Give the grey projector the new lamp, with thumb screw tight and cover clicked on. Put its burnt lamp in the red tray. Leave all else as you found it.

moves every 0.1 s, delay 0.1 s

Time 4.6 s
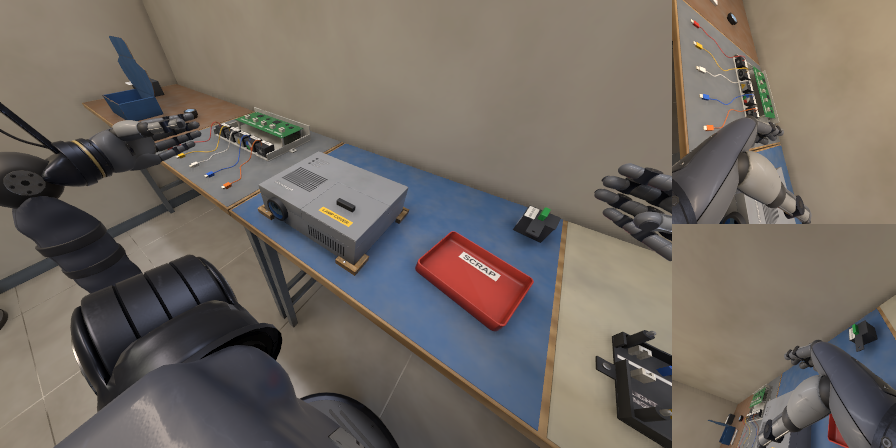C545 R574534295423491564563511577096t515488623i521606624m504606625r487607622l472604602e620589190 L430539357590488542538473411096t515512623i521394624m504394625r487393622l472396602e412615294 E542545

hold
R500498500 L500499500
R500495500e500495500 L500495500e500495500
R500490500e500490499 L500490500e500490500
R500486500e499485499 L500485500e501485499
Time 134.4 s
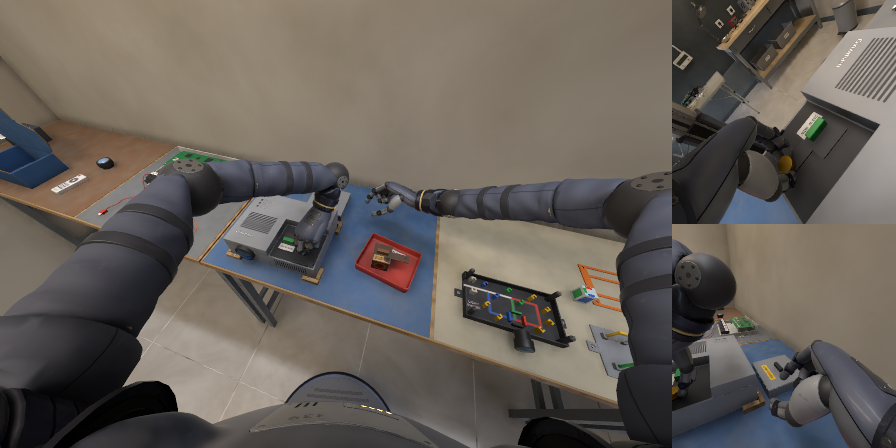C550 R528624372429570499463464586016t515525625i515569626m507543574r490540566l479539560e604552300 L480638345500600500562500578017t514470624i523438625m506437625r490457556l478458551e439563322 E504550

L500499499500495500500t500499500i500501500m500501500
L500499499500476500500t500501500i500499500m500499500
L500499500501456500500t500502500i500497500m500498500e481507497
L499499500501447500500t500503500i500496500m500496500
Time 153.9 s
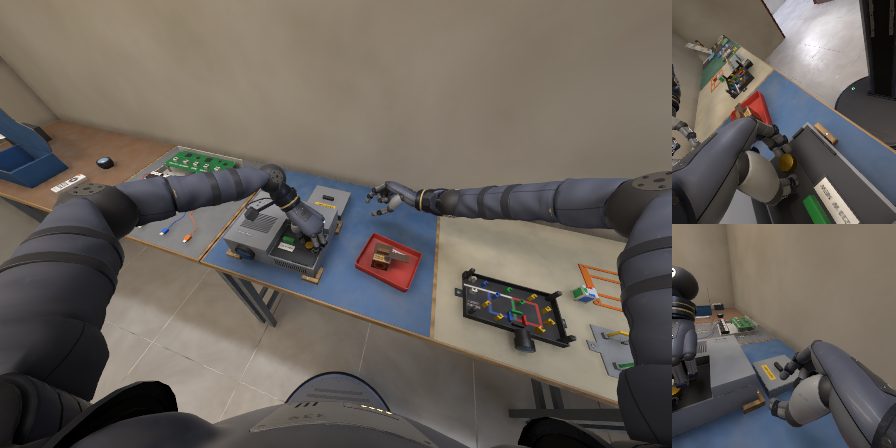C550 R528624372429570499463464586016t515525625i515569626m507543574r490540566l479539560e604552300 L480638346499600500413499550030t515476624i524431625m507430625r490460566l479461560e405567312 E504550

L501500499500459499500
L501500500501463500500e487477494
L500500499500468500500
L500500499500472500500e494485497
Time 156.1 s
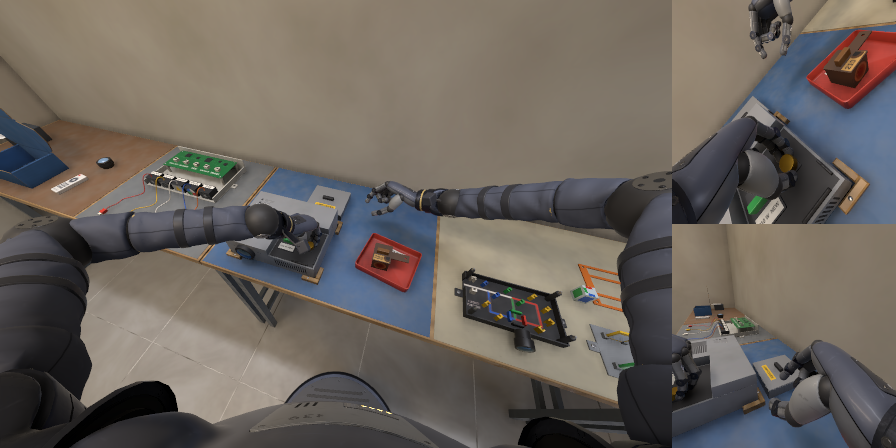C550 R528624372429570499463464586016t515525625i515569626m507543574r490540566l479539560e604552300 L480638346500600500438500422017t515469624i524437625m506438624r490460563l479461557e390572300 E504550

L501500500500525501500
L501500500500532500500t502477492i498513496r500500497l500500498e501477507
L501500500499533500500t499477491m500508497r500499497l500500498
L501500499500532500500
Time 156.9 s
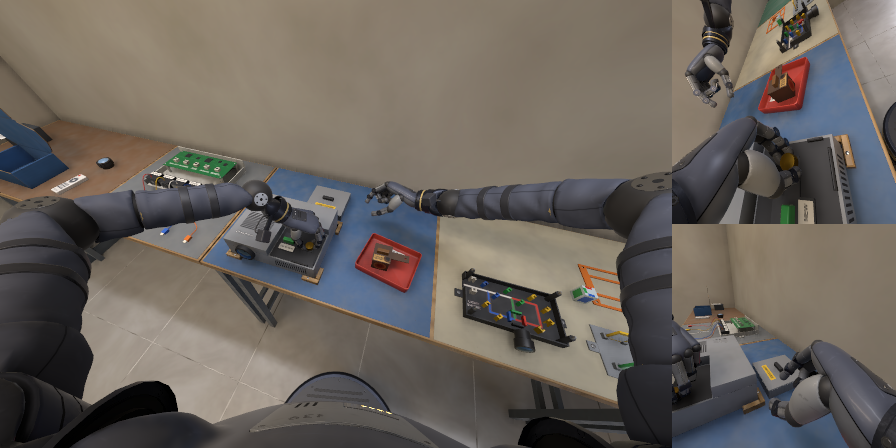C550 R528624372429570499463464586016t515525625i515569626m507543574r490540566l479539560e604552300 L480638346499600500400499496014t522467624i523435626m505441623r490459557l478459552e393566304 E504550

L501500497499540500500t489479492r499499499l500499499
L501499496499526499500
L500499496500510500500t487479491m501503499r500499500
hold
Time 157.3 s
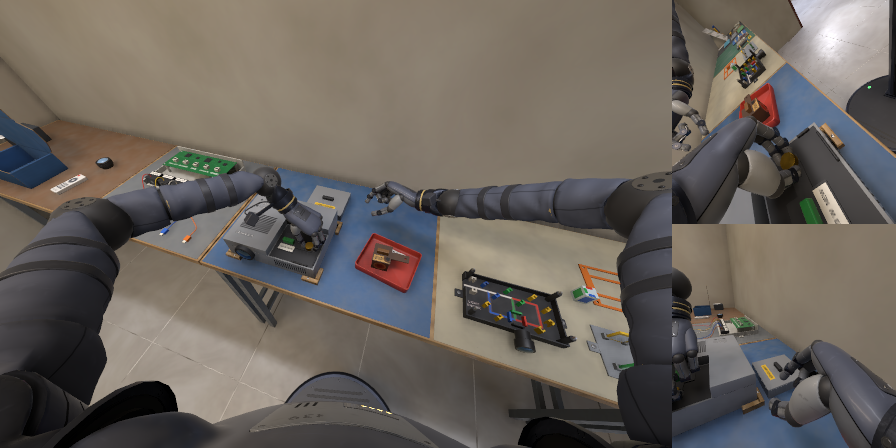C551 R528624372429570499463464586016t515525625i515569626m507543574r490540566l479539560e604552299 L480638346501600500408501538013t523467624i523435626m505442623r490458556l478458551e401571308 E504550

Lt485479491m501502499r500499500
L500499499500500500500
hold
hold
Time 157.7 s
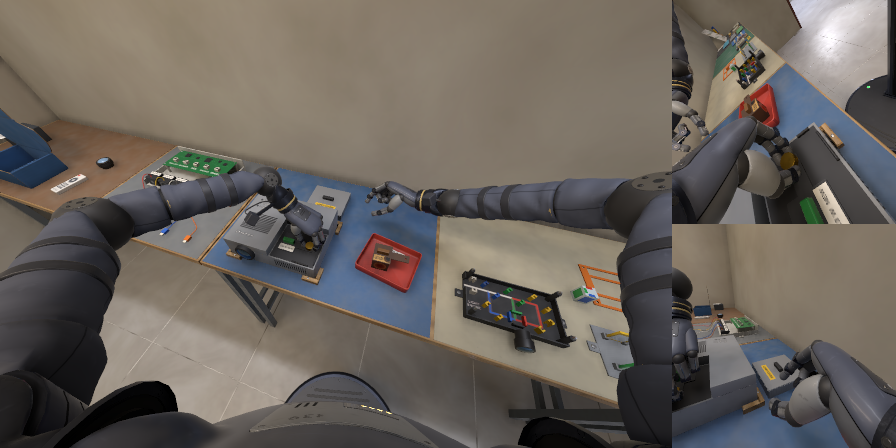C550 R528624372429570499463464586016t515525625i515569626m507543574r490540566l479539560e604552300 L480638346501600500408501538014t523467624i523434626m505442623r490457556l478458551e402571309 E504550

hold
L500500500500500500500
L500500499
Lt502486495i498517494
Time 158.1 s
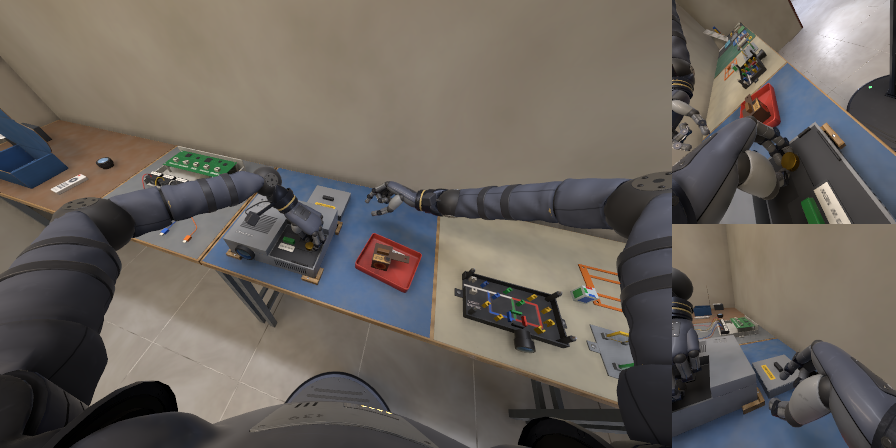C551 R528624372429570499463464586016t515525625i515569626m507543574r490540566l479539560e604552300 L481638346501600500407501538005t505459620i524435626m506443623r490457556l478458551e402571308 E504550

Lt513488497i498514496m500505498
hold
hold
Lt512490498i498513496m500507498
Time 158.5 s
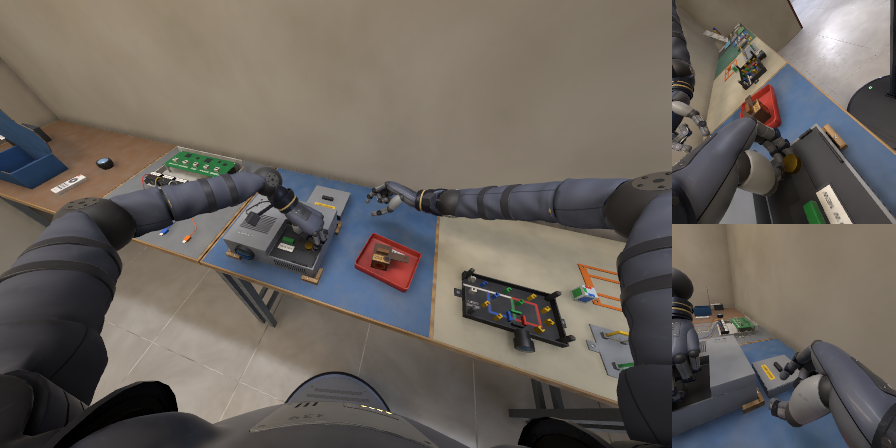C550 R528624372429570499463464586016t515525625i515569626m507543574r490540566l479539560e604552300 L481638346501600500408501538000t505453619i524438626m506443623r490457556l478458551e402571309 E504550

Lt512490497i498514495
Lt511494498i498511496m500505498r500500501l500500501
Lt511507502i498503498m500497500r500500503l500500503
Lt508519504i499495499m500489501r500502507l501502506
Lt507522505i500493500m500487502r500502508l501502507
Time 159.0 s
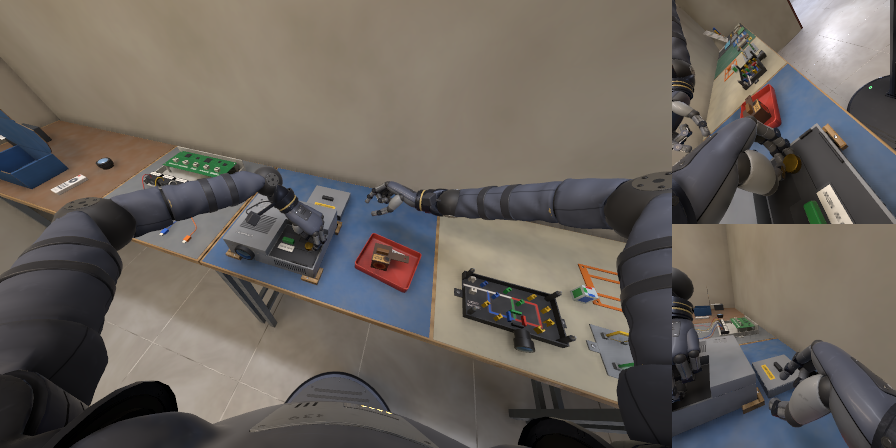C550 R528624372429570499463464586016t515525625i515569626m507543574r490540566l479539560e604552300 L481638347501600500408501538001t506455619i524437625m507442624r490457558l478458553e402571309 E504550

Lt510523505i500493501
Lt510515502i500496500m500496500r500501503l500501503
Lt504504501i500499500
Lt500498500r500500501
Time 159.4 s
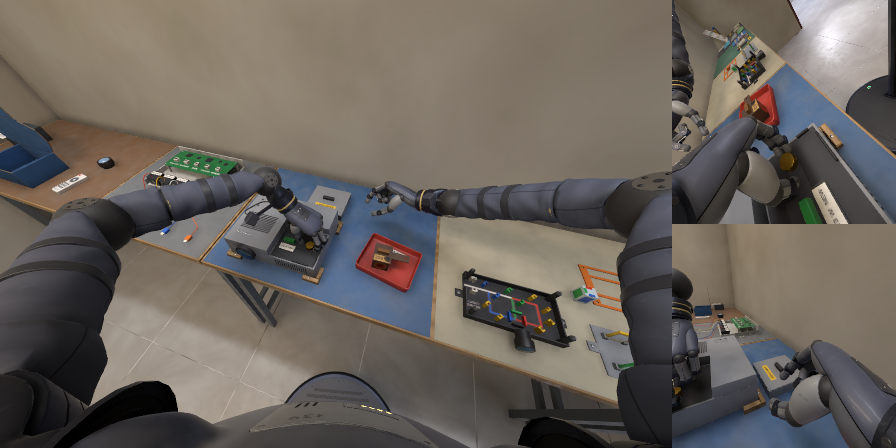C550 R528624372429570499463464586016t515525625i515569626m507543574r490540566l479539560e604552300 L480638346501600500408501538033t515478624i524430626m507430625r490459565l478461559e402571309 E504550

hold
Lt498496500
Lt498497500
hold
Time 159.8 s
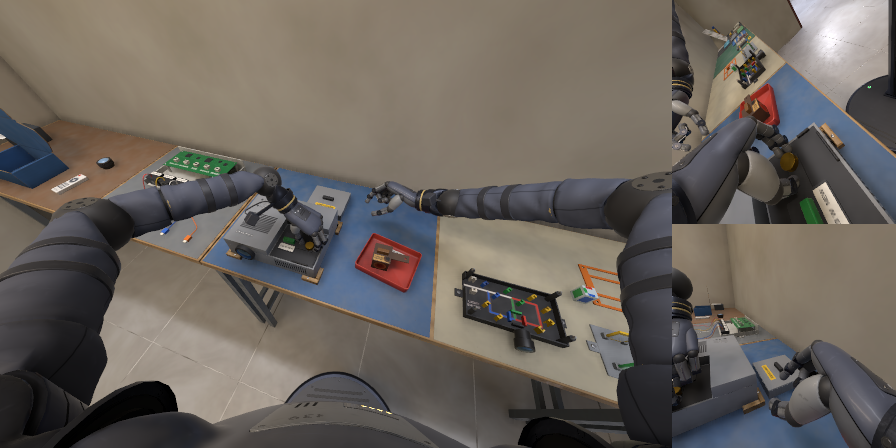C550 R528624372429570499463464586016t515525625i515569626m507543574r490540566l479539560e604552300 L480638346501600500408501538032t516477625i524430625m507430625r490460566l478461560e401571309 E504550

Lt499497500i500501500
L500493499500501501500t500496499i500502500m500501500
L500483497t501489497i499506499m499505499r500500498l501499498
L501475503500494500500t502482495i499510498m499509498r500500497
L503473513500483500500t500503501i500499500m500501501r500500501l501500500
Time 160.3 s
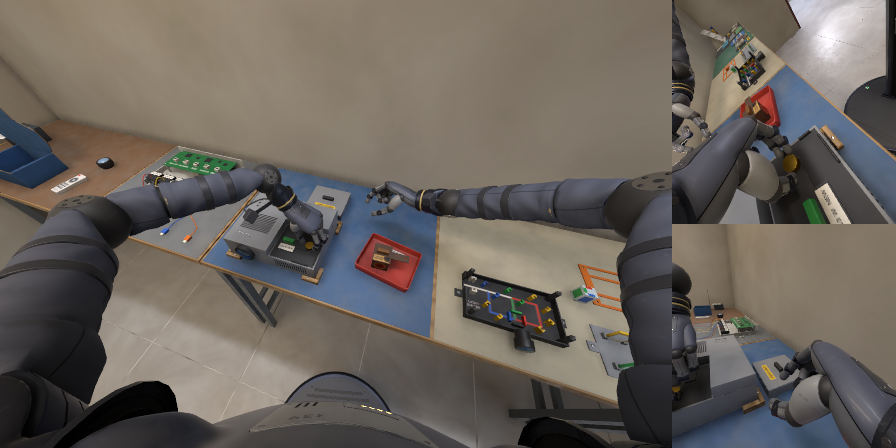C550 R528624372429570499463464586016t515525625i515569626m507543574r490540566l479539560e604552300 L480635346500600500408500539023t515471624i524433625m506432625r490459566l478461559e401570309 E504550

L506479526500475500500i501496501r500500502l500500501e498485502
L508491538500471500500
L510498545500469500500l500500501
L511500546500469500500
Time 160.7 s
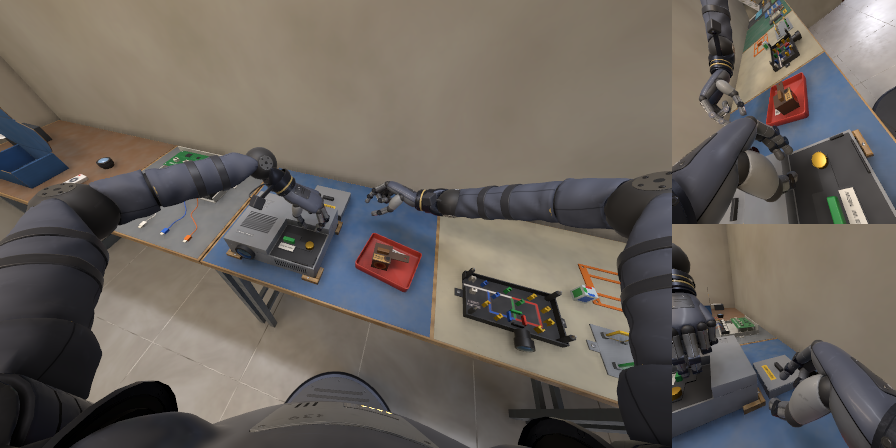C550 R528624372429570499463464586016t515525625i515569626m507543574r490540566l479539560e604552300 L482626357500600500400500506024t515472624i524433625m506433626r490459566l479461559e401564310 E504550

L510500546501469500500
L510500546501468500500e521489512
L510500546501468500500
L510500547501469500500
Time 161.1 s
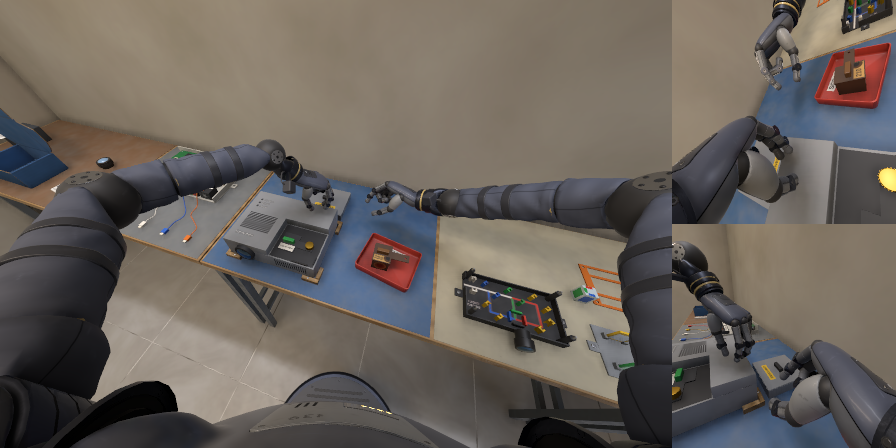C550 R528624372429570499463464586016t515525625i515569626m507543574r490540566l479539560e604552300 L487626377500600499409500459026t515473625i524433626m506433626r490459566l479461560e409561315 E504550

L510501547501469500500
L510501546501468500500
L509508541501470500500e545497511
L507518534501472501500
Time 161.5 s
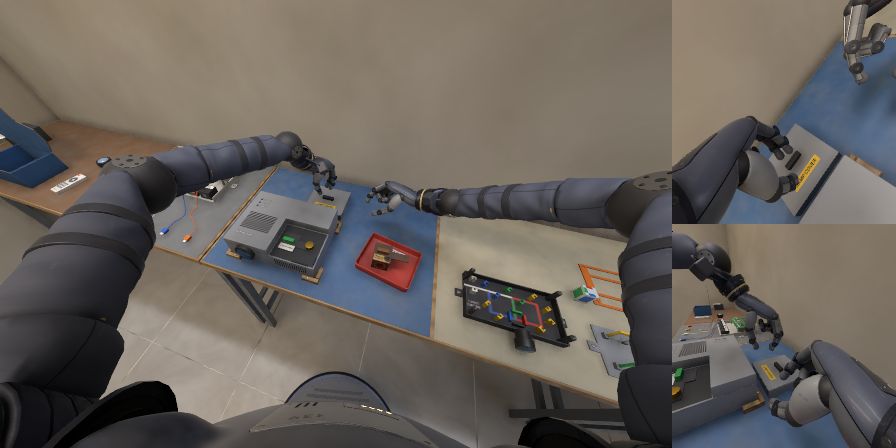C550 R528624372429570499463464586016t515525625i515569626m507543574r490540566l479539560e604552300 L491626397501600499438500422026t515473625i524433626m506433626r490459566l479461560e424559321 E504550

L505523522501479501500
L503523509501487501500
L500516502501494500500
L499507500500498500500
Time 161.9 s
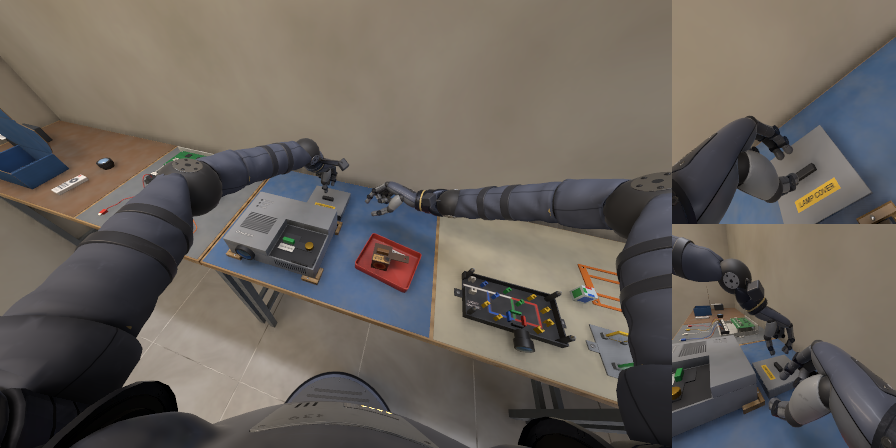C550 R528624372429570499463464586016t515525625i515569626m507543574r490540566l479539560e604552300 L493635407500600500466500406026t515473625i524432626m506433626r490459566l479461560e440563322 E504550

hold
hold
L501502499
L499509499
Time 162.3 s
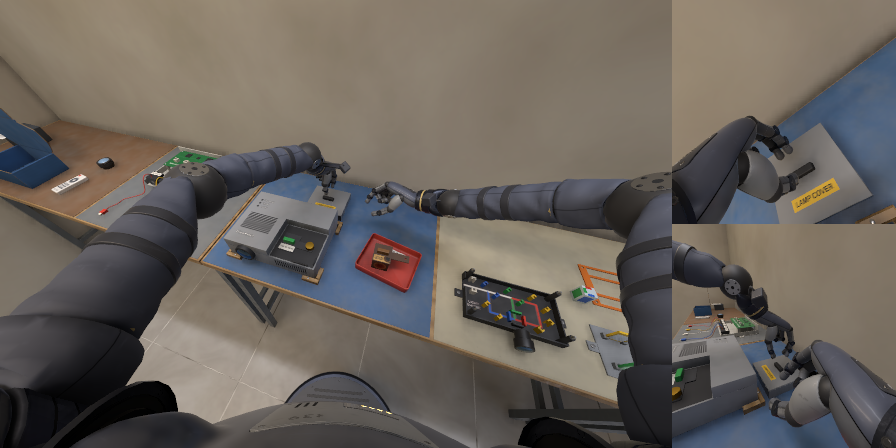C550 R528624372429570499463464586016t515525625i515569626m507543574r490540566l479539560e604552300 L493637408500600500467500405026t515473625i524433626m506433626r490459566l479461560e441564322 E504550

L498516498
L498518499
L499516499
L500513499
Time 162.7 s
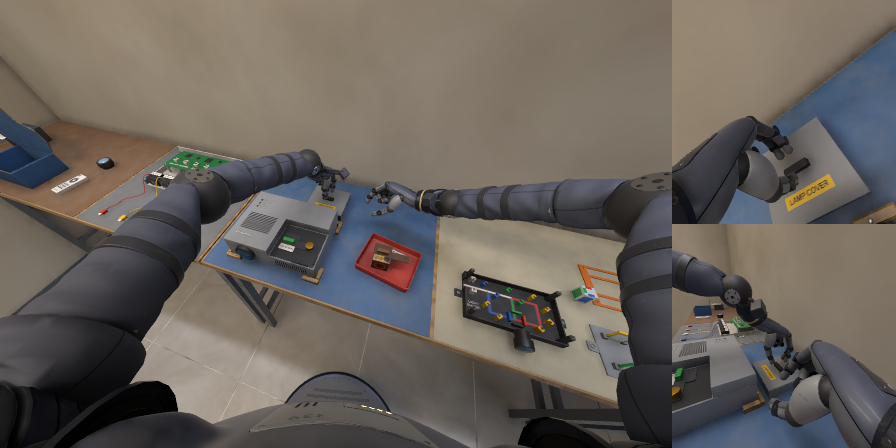C550 R528624372429570499463464586016t515525625i515569626m507543574r490540566l479539560e604552300 L493642407500600500467500405026t515473625i524433626m506433626r490459566l479461560e442568322 E504550

L501511499
L500506500
hold
hold
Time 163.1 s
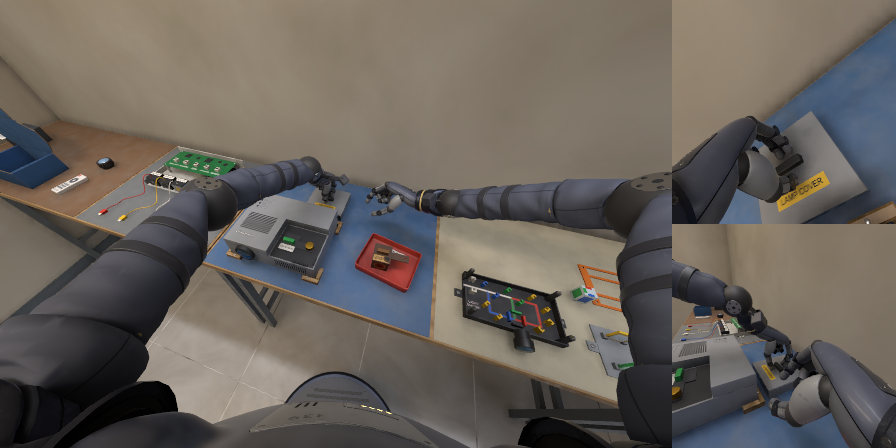C550 R528624372429570499463464586016t515525625i515569626m507543574r490540566l479539560e604552300 L493647407500600500467500406026t515474625i524432626m506433626r490459566l479461560e444571321 E504550

Lt500494500i500505500m500505500
Li500506500m500506500
Lt500494500i500506500m500506500
Lt500494500i500506500m500506500
Lt500495500i500506500m500506500
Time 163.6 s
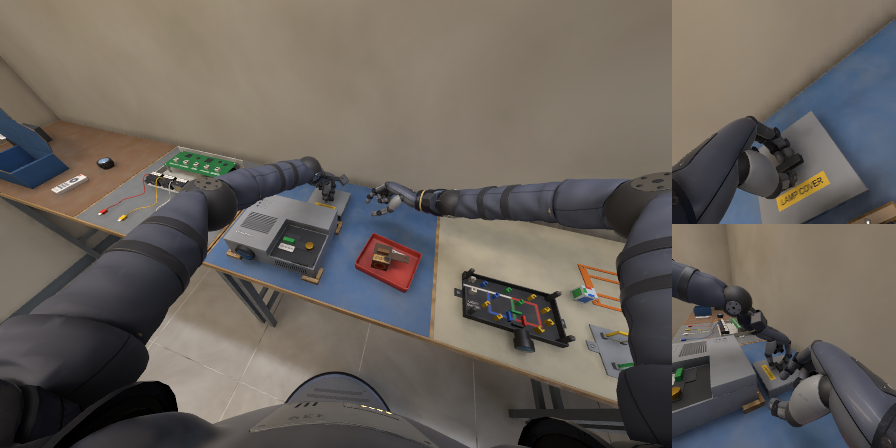C550 R528624372429570499463464586016t515525625i515569626m507543574r490540566l479539560e604552300 L493647407500600500467500406015t515469625i524438626m506438626r490459566l479461560e444571321 E504550

Lt500494500i500506500m500506500
Lt500498499i499502499m500502499
Lt501489496i499504498m499504497r500500499l500500499
Lt502482493i498507497m499507496r500500497l500500497
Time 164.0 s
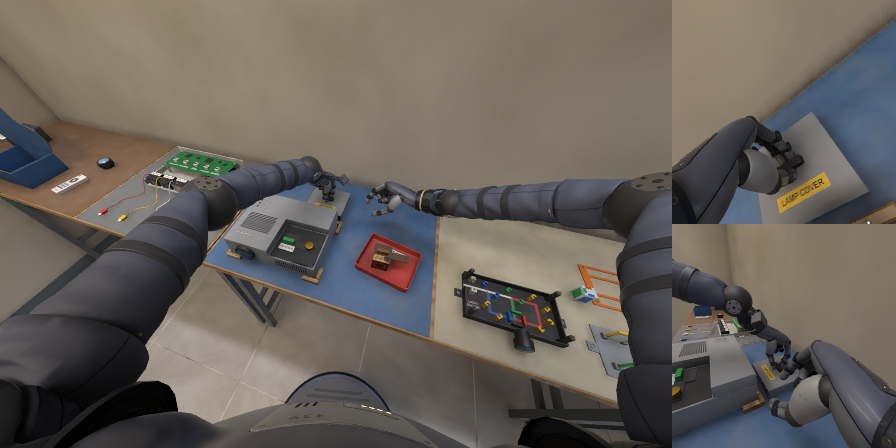C550 R528624372429570499463464586016t515525625i515569626m507543574r490540566l479539560e604552300 L493647407500600500467500406009t515466625i524442626m507442626r490459566l479461560e444571321 E504550

Lt503478491i498510496m499509495l501500497
L500498500t502480492r500500497
L500489500m500510495r500500497l501499498
L500477500l501500498
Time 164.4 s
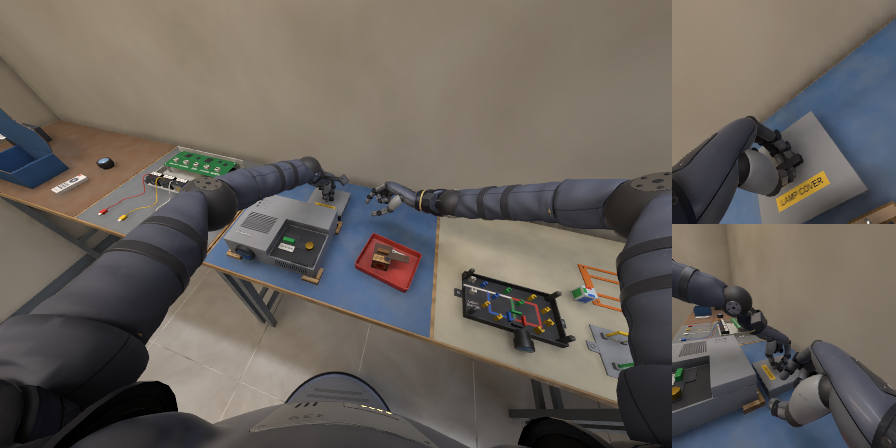C550 R528624372429570499463464586016t515525625i515569626m507543574r490540566l479539560e604552300 L493647407500600500467500406007t515464624i524442625m506442625r490460563l479461557e443571321 E504550

L500463500r500500497l500500498e487474504
L500454499r500500497l500500498e486467504
L497451494
L496455485r500499497l500499498
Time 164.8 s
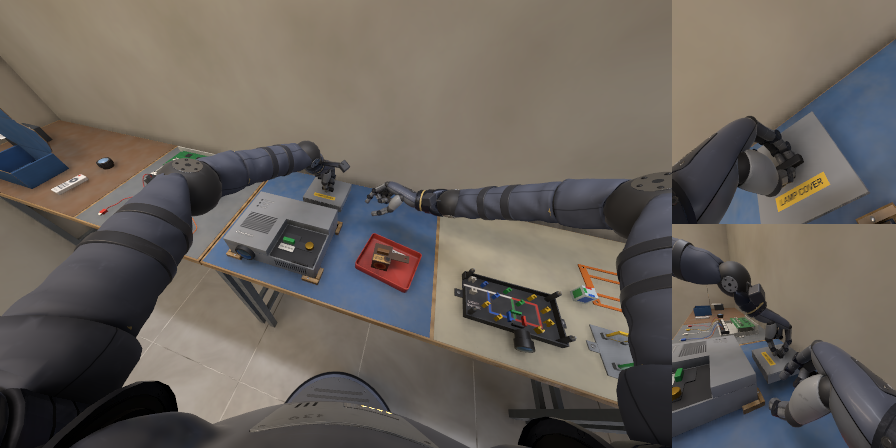C550 R528624372429570499463464586016t515525625i515569626m507543574r490540566l479539560e604552300 L493635407500600500467500406007t515464624i524443625m507442625r490460560l479460555e438561323 E504550

L490470471
L485487457
L483497451r499499499l500499499e457481487
L483500450e462485486
